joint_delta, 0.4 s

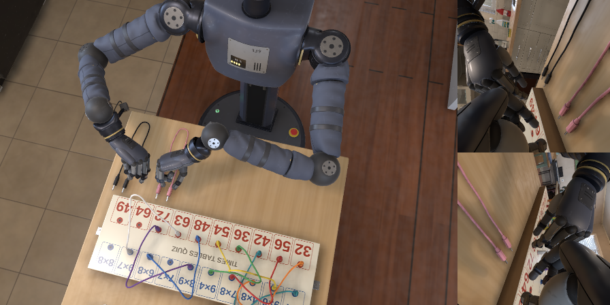R joints 39 55 -25 116 83 -63 -61, 543 -207 85, 62 7 -78, 1 99 10, 9, tips 15 30 124, 15 64 126, 6 43 74, -10 40 66, -22 39 60. L joints 73 16 -73 108 41 -64 -4, 531 -110 78, 62 -1 -78, -10 99 -9, 8, tips 15 -30 124, 15 -63 126, 6 -44 74, -10 -40 66, -21 -39 60. Torso joints 646. Base. Camera 842 189 1291, -35 -13 -93, -31 95 -1

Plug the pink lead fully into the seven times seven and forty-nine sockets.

R446514501516496539422501t501499500i500500500m500500500r500500499l500500500 L482495469496457527474501t500499500i500500500m500500499r500500500l500500500 B500500500
